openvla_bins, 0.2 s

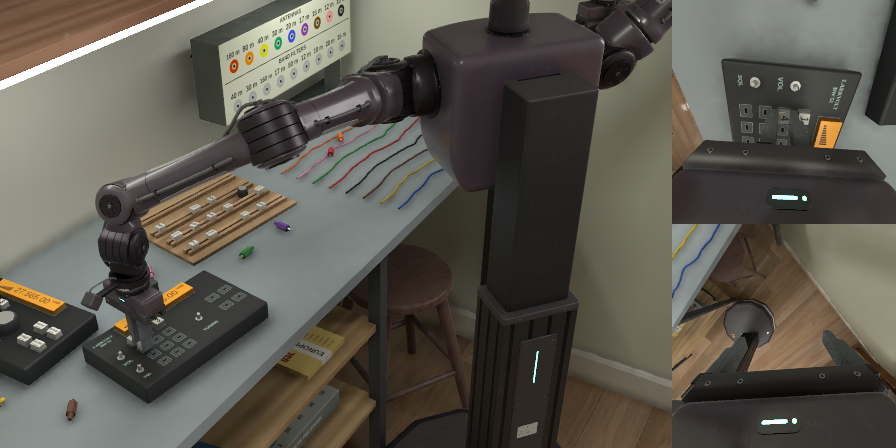R 603 -393 1929, 3 85 53, 95 -19 25, 110. L -351 211 1519, 3 85 53, -77 -31 55, 15. Base. Camera 1038, -3 -85 -53

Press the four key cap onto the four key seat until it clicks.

129 128 129 128 128 128 255 128 133 131 128 128 128 0 128 128 128
